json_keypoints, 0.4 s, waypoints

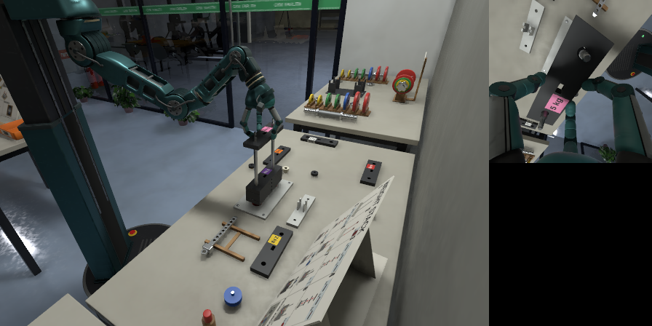R 620 -187 259, -2 2 -100, -80 60 3, 54, tips 0 -50 152, 25 14 149, -24 14 150. Base. Camera 512 -1009 636, 6 86 -51, 99 -9 -4
{"arm": {"points": [622.9, -188.9, 378.6, 650.3, -209.2, 257.7, 590.7, -165.0, 259.6], "thumb": [0.0, -50.4, 151.6], "index": [24.7, 14.3, 149.1], "middle": [-23.6, 13.6, 149.9]}, "base": [0.0, 0.0, 0.000]}

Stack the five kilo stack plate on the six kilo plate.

{"arm": {"points": [622.7, -187.6, 288.6, 644.1, -204.4, 168.1, 596.9, -169.9, 169.1], "thumb": [0.0, -12.6, 139.2], "index": [23.6, -6.8, 144.3], "middle": [-10.5, -10.4, 139.8]}, "base": [-0.3, 0.0, 0.000]}
